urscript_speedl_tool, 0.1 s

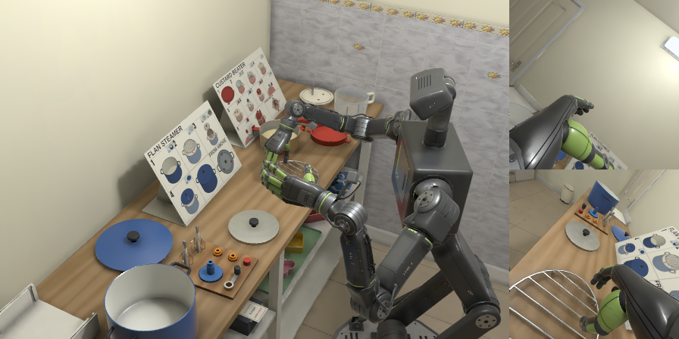R 105 1318 1880, 1 100 0, -66 1 -75, 61, tips 15 9 124, 24 85 125, 6 85 125, -10 40 66, -22 39 60. L 93 900 1278, -28 0 96, 93 24 27, 96, tips 15 12 123, 21 -106 124, 4 -106 125, -13 -107 122, -28 -104 102. Base. Camera 1400, 1 58 81, 100 -1 0

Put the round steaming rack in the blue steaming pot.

speedl(in_tool([0.021, -0.033, 0.001, 0.01, -0.04, 0.05]), a=5) # right
rq_move(93) # right
set_thumb([0.000, 0.000, 0.000]) # right
set_index([0.000, 0.000, 0.000]) # right
set_middle([0.000, 0.000, 0.000]) # right
set_ring([0.000, 0.000, 0.000]) # right
set_little([0.000, 0.000, 0.000]) # right
speedl(in_tool([0.000, 0.000, 0.000, 0.00, 0.00, 0.00]), a=5) # left
rq_move(0) # left
set_thumb([0.000, 0.000, 0.000]) # left
set_index([0.000, 0.000, 0.000]) # left
set_middle([0.000, 0.000, 0.000]) # left
set_ring([0.000, 0.000, 0.000]) # left
set_little([0.000, 0.000, 0.000]) # left
set_base([0.000, 0.000, 0.00])
